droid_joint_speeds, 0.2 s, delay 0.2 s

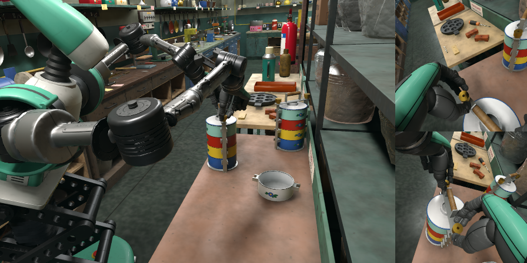R joints 119 31 -83 84 109 -62 6, 609 23 211, -24 20 -95, 62 78 1, 18, tips 15 29 124, 24 62 125, 7 63 125, -10 41 66, -21 39 60. L joints -31 144 65 109 78 -92 137, 612 150 212, 28 -13 -95, -44 -90 0, 19, tips 15 -29 125, 24 -63 126, 6 -63 126, -10 -40 66, -21 -40 59. Torso joints 66. Base. Camera 433 -803 507, 10 92 -38, 99 -13 -6

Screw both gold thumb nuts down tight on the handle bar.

[0.38, 0.25, -0.43, 0.67, -0.77, 0.41, 1.78, 1.00, 0.014, 0.113, -0.044, -0.006, -0.051, -0.020, -0.005, -0.054, -0.025, 0.000, -0.001, -0.012, 0.002, 0.001, -0.011, -0.03, -0.88, 0.00, 0.23, -0.01, 1.37, -2.22, 1.00, 0.010, -0.094, -0.032, -0.006, 0.047, -0.012, 0.000, 0.047, -0.018, 0.000, 0.000, -0.016, -0.001, 0.000, -0.015, 0.001, 0.000, 0.000, 0.00]
